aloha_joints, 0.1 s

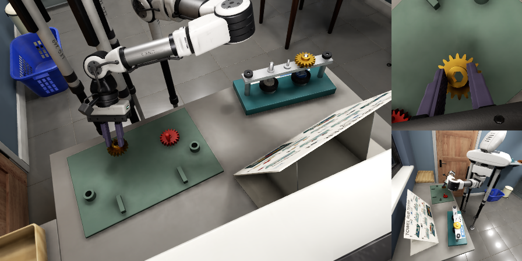R joints 17 101 92 136 112 78 -86, 308 -434 911, 16 -45 -88, -95 -32 -1, 26. Torso joints 610. Camera 770 -746 1580, -31 51 -80, 91 39 -10
[0.289, 1.766, 1.598, 2.375, 1.963, 1.364, -1.498, 0.24, 0.610]

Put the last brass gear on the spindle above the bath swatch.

[0.140, 1.784, 1.540, 2.380, 1.910, 1.369, -1.469, 0.00, 0.610]
